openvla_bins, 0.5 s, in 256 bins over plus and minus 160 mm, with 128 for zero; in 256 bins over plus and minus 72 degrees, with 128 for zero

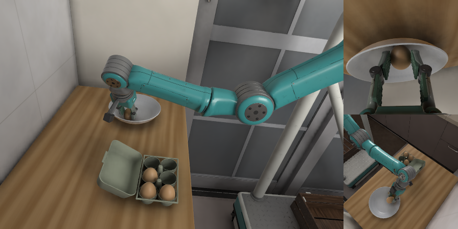R -162 -6 847, -5 48 87, -93 -33 13, 35. Camera 528, 12 -82 -55

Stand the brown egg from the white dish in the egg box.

160 116 70 109 118 162 84
